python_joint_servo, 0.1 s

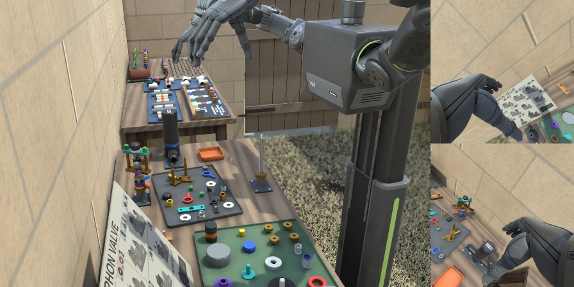R joints 33 97 -15 116 95 -67 26, 440 -383 1233, -2 13 -99, 100 4 -1, 81, tips 13 -10 103, 18 89 104, 3 90 105, -11 90 102, -24 88 86. L joints 152 53 -131 86 107 -72 24, 542 339 1383, 0 0 -100, -100 0 0, 81, tips 13 10 103, 18 -89 104, 3 -90 105, -11 -90 102, -24 -88 86. Torso joints 836. Base. Camera 745 993 1522, -25 -88 -40, -96 28 -3
right.servo_j([0.568, 1.694, -0.267, 2.032, 1.661, -1.162, 0.454])
right.gripper.move(0.081)
right.move_thumb(0.013, -0.010, 0.103)
right.move_index(0.018, 0.089, 0.104)
right.move_middle(0.003, 0.090, 0.105)
right.move_ring(-0.011, 0.090, 0.102)
right.move_little(-0.024, 0.088, 0.086)
left.servo_j([2.655, 0.926, -2.279, 1.492, 1.871, -1.256, 0.425])
left.gripper.move(0.081)
left.move_thumb(0.013, 0.010, 0.103)
left.move_index(0.018, -0.089, 0.104)
left.move_middle(0.003, -0.090, 0.105)
left.move_ring(-0.011, -0.090, 0.102)
left.move_little(-0.024, -0.088, 0.086)
torso.move(0.836)
base.move(0.000, 0.000, 0.000)

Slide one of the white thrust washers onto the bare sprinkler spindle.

right.servo_j([0.750, 1.398, -0.546, 2.036, 1.530, -1.144, 0.458])
left.servo_j([2.658, 0.925, -2.286, 1.492, 1.874, -1.252, 0.423])
